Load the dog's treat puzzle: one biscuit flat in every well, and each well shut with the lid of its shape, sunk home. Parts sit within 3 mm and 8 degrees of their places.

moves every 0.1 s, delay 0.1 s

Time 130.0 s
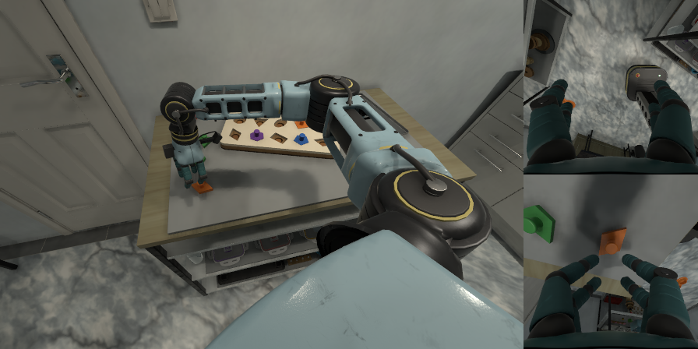C551 R449617339485599491555500416029t519477631i519523631m481522631r481478631e534561342 L367576217500600500572500569112t519566631i519434631m481434631r481566631e399546152 E457551

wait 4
R502499500
hold
hold
hold
R501510500
R502520499
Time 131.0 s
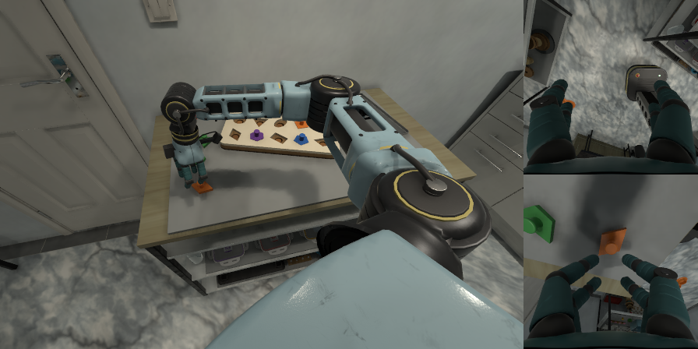C551 R449617339485598491555500416029t519477631i519523631m481522631r481478631e534561342 L367576217500600500572500569112t519566631i519434631m481434631r481566631e399546152 E457551

R502527499
R502527499500500500500i500499500
R501521500t500503499i500494498m500495499r500505499
R501513500t500504500i500495500m500496500r500504500
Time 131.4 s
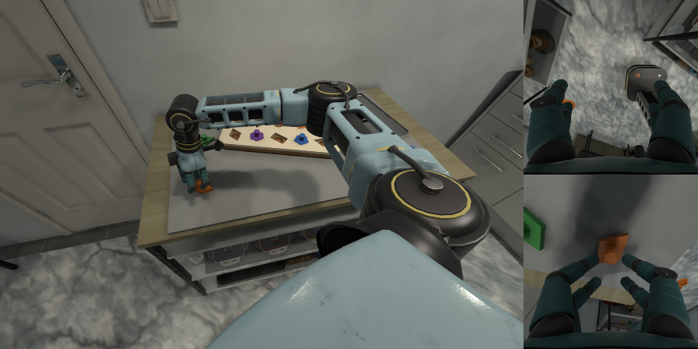C551 R450625339486598491555500416028t519478631i519522631m481522631r481478631e534564341 L367576217500600500572500569112t519566631i519434631m481434631r481566631e399546152 E457551

Rt500504500i500497500m500497500r500503500
R501503500500500500500t500503500i500495499m500495499r500505499
Rt500503500i500496500m500496500r500503500
R501500499t500504500i500496500r500503500
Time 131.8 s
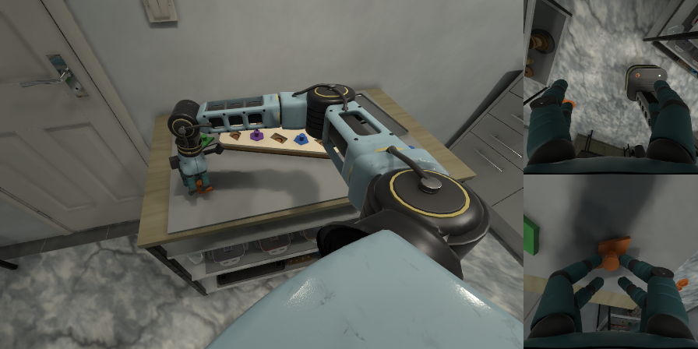C551 R450627339486599491555500416018t519482631i519516630m481517630r481483630e534565341 L367576217500600500572500569112t519566631i519434631m481434631r481566631e399546152 E457551

Ri500497501m500497501r500503501
Rt500504501i500497501m500496501r500503501
Rt500499500i500501500r500503500
Rt500502499i500496498m500497499r500502499
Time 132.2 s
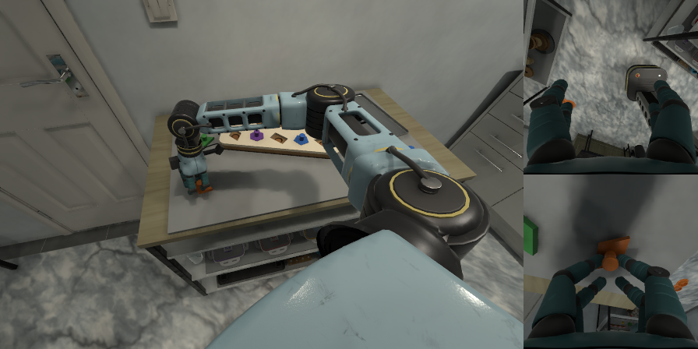C551 R450627339486599491555500416014t519484631i519515631m481513631r481487631e534565341 L367576217500600500572500569112t519566631i519434631m481434631r481566631e399546152 E457551

Rt500504498i500493497m500496497r500504498
R501498500
R501488500t500505499i500493498m500496498r500504499
R502475502500501500500e501487502
R504457510500505500500m500499500
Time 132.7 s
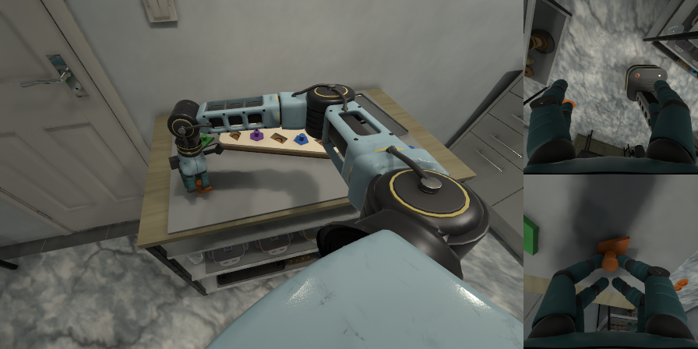C551 R450625339486599491555500416012t519485631i519514631m481509629r481490629e534563341 L367576217500600500572500569112t519566631i519434631m481434631r481566631e399546152 E457551

R508446521500511500500
R515453542500522500500
R522468562500532500500
R528485577500539500500
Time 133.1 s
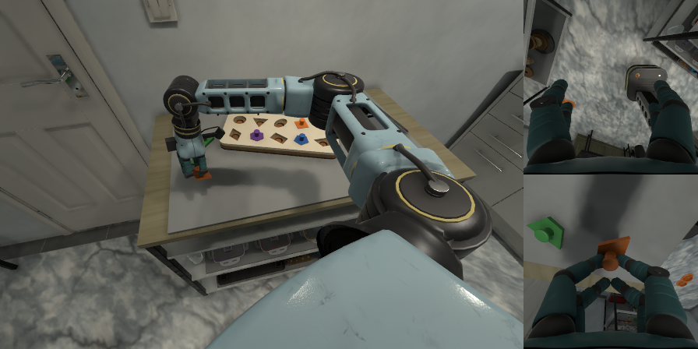C551 R451613344485599492547500412012t519486631i519514631m481508629r481492629e536558342 L367576217500600500572500569112t519566631i519434631m481434631r481566631e399546152 E457551

R531494585500543500500
R533498587500544500500
R533500588500545500500
R534503586501544500500
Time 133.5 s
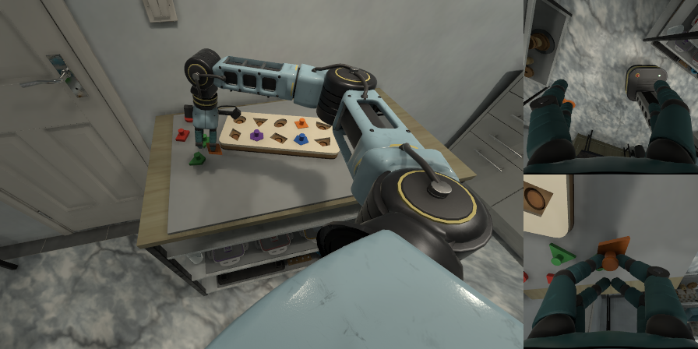C551 R460609372483598499501499400012t519486631i519514631m481508629r481492629e540557342 L367576217500600500572500569112t519566631i519434631m481434631r481566631e399546152 E457551

R532509581501542500500
R526519562502533500500
R517527541502522500500
R510523521
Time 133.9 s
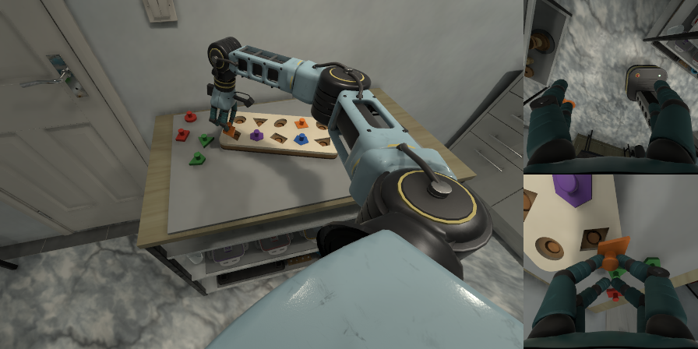C551 R469612395484598505461498408012t519486631i519514631m481508629r481492629e535558342 L367576217500600500572500569112t519566631i519434631m481434631r481566631e399546152 E457551

R505515509
hold
hold
hold
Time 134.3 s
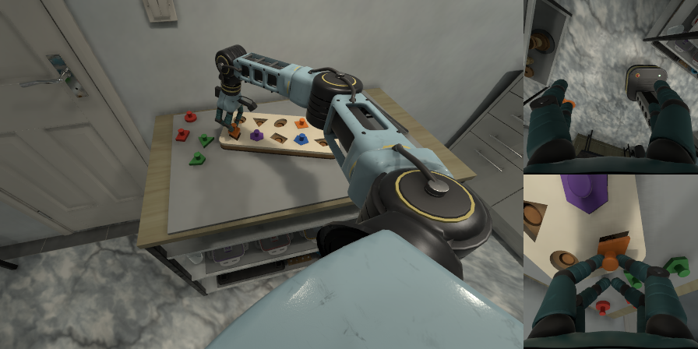C551 R470617399484598508455500411012t519486631i519514631m481508629r481492629e535559342 L367576217500600500572500569112t519566631i519434631m481434631r481566631e399546152 E457551

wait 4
R501499498
hold
hold
hold
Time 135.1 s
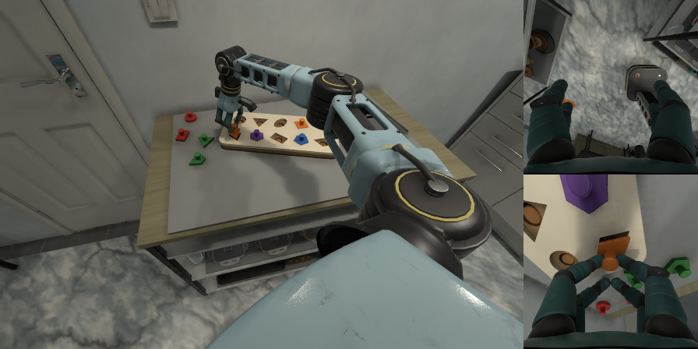C551 R470617399484598508455500411012t519486631i519514631m481508629r481492629e535559342 L367576217500600500572500569112t519566631i519434631m481434631r481566631e399546152 E457551

R501500499
R501502498
R502503498
R503504498
R503504498
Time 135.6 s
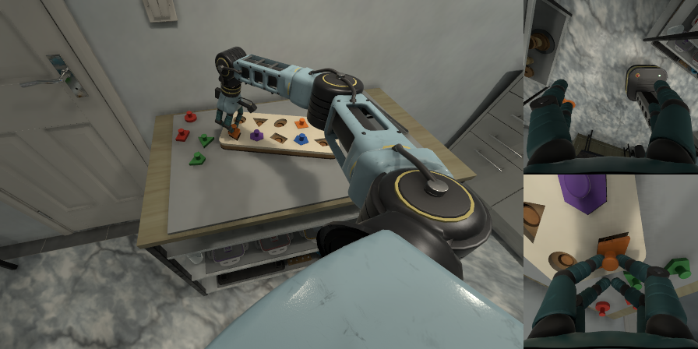C551 R470618398484598508455500411012t519486631i519514631m481508629r481492629e535560342 L367576217500600500572500569112t519566631i519434631m481434631r481566631e399546152 E457551

R502505499
R502506499
R501507499
R501507499
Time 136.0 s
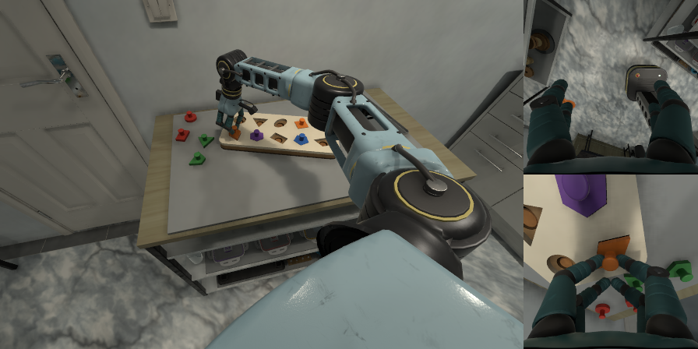C551 R471620398484598508455500411012t519486631i519514631m481508629r481492629e536560342 L367576217500600500572500569112t519566631i519434631m481434631r481566631e399546152 E457551

R501507499
R501505499
hold
hold
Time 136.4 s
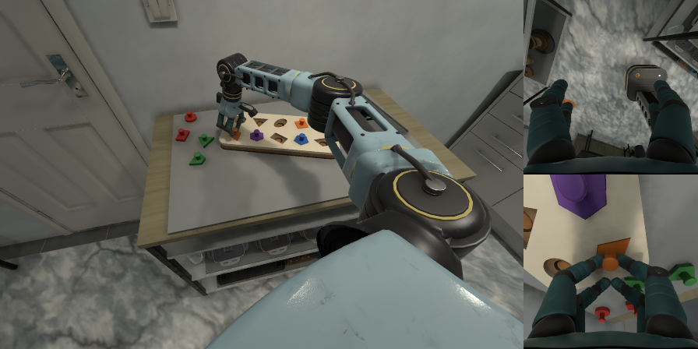C551 R471622398484598508455500411012t519486631i519514631m481508629r481492629e535561342 L367576217500600500572500569112t519566631i519434631m481434631r481566631e399546152 E457551

hold
Rt500502499i500497499
Rt500499500i500501500
Rt500497500i500503500m500503500r500497500
R501500499t500495500i500505500m500505500r500495500
Rt500493500i500507500m500509501r500491501
Rt500493500i500508500m500509501r500491501
Rm500508502r500492502
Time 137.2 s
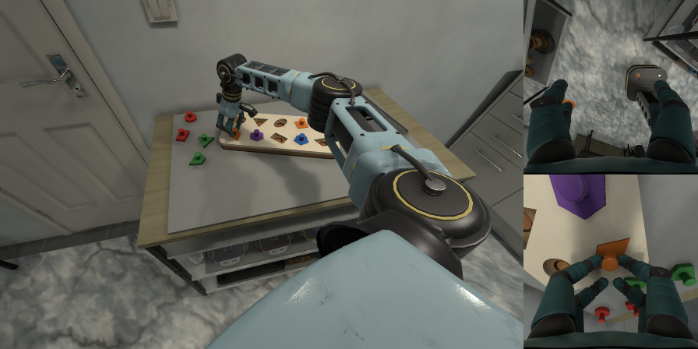C551 R471622398484598508455500411022t519480631i519518631m481514629r481486630e535561342 L367576217500600500572500569112t519566631i519434631m481434631r481566631e399546152 E457551

R501499500i500505500m500507501r500493501
R501495500t500500501i500501500m500505501
R501490499t500501500
R500483499
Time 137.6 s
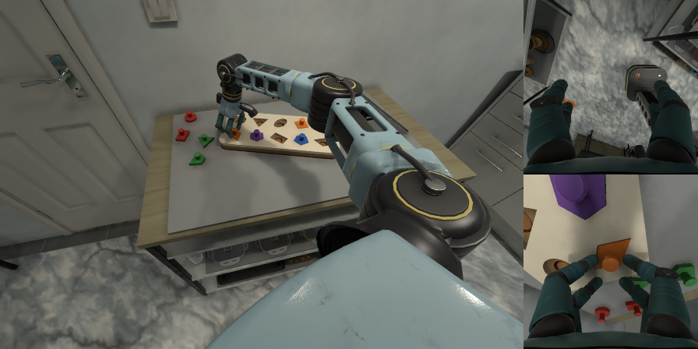C551 R471622398484598508455500411030t519477631i519524631m481521630r481479631e535561342 L367576217500600500572500569112t519566631i519434631m481434631r481566631e399546152 E457551

R499478497500499500500
R489476489500493500500
R476479477500485500500
R458485461500475500500
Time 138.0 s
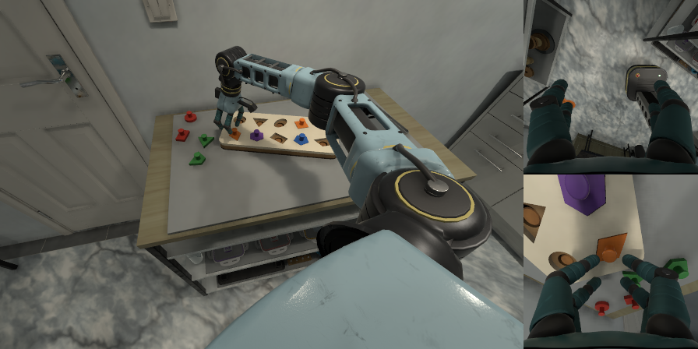C551 R469615397484598508458500409029t519478631i519523631m481522631r481478631e535558342 L367576217500600500572500569112t519566631i519434631m481434631r481566631e399546152 E457551

R446491449500467500500
R438498442499462500500
R438502441499462500500e459500493
R448509449499467500500
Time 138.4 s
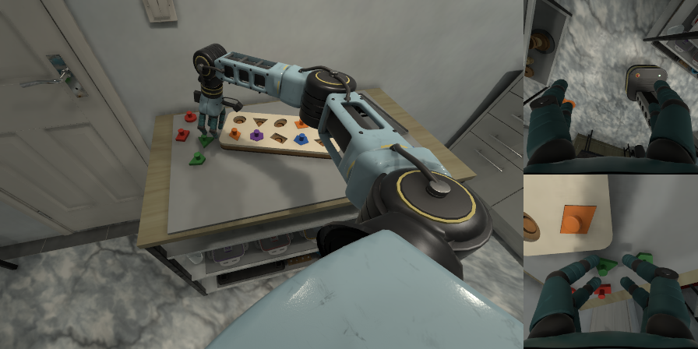C551 R456613385483598503484500401029t519478631i519523631m481522631r481478631e530558341 L367576217500600500572500569112t519566631i519434631m481434631r481566631e399546152 E457551

R461513461500475500500
R477512475
R489508487500492501500
hold
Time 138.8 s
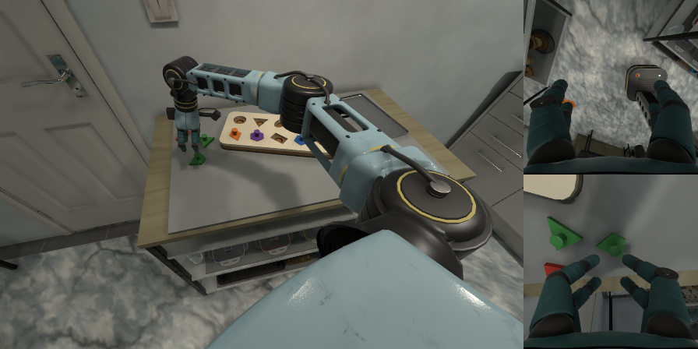C551 R441616371483599497515500401029t519478631i519523631m481522631r481478631e520559339 L367576217500600500572500569112t519566631i519434631m481434631r481566631e399546152 E457551

hold
hold
R501499500500500500500
hold
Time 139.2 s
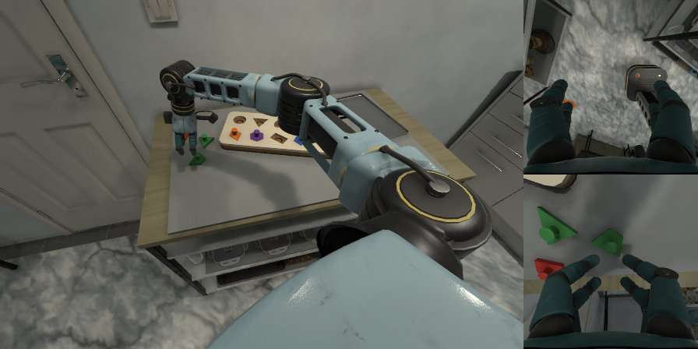C551 R440617370483598497517500402029t519478631i519523631m481522631r481478631e520560339 L367576217500600500572500569112t519566631i519434631m481434631r481566631e399546152 E457551

hold
R502510499
R502520499
R502527499
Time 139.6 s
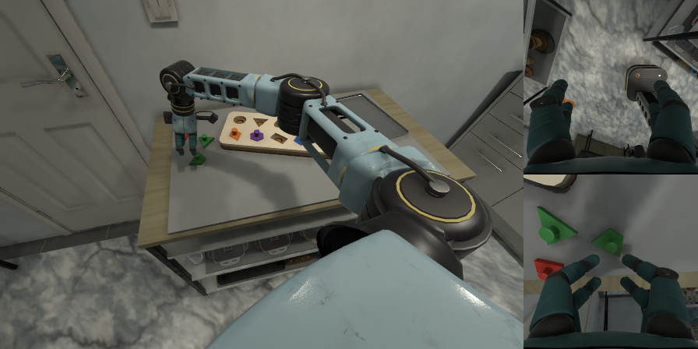C551 R440618370483598497517500402029t519478631i519523631m481522631r481478631e519560339 L367576217500600500572500569112t519566631i519434631m481434631r481566631e399546152 E457551

R502526499t500502500i500497500m500498500r500502500
R502520499t500503499i500496499m500496499r500504499
R502513499t500504500i500497500m500496500r500504500
Ri500498500m500498500r500502500
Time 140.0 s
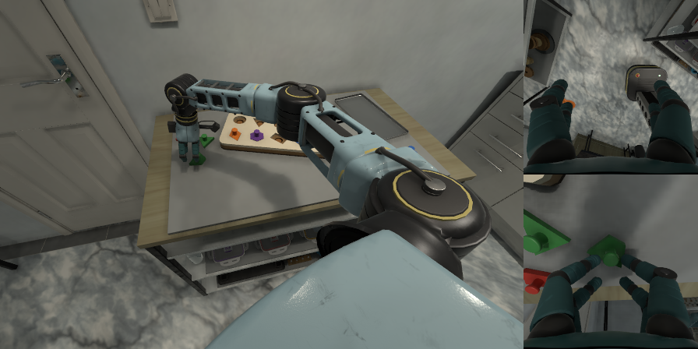C551 R441625370483599497517500402024t519480630i519521630m481520630r481480630e519563338 L367576217500600500572500569112t519566631i519434631m481434631r481566631e399546152 E457551

Rt500503500i500495499m500496499r500505499
Rt500503501i500497501m500497501r500503501
Rt500504501i500497501m500497501r500503501
Rt500504500i500497501m500497501r500503501
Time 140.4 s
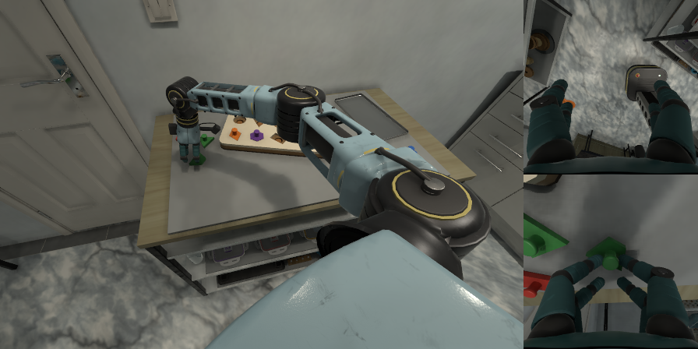C551 R441627370483598497517500402017t519483631i519517630m481517630r481484631e519564338 L367576217500600500572500569112t519566631i519434631m481434631r481566631e399546152 E457551

Rt500504500i500496500m500496500r500504500
Rt500502499i500497499m500498499r500503499
Rt500505498i500493497m500494497r500506497
Rm500495498r500505498
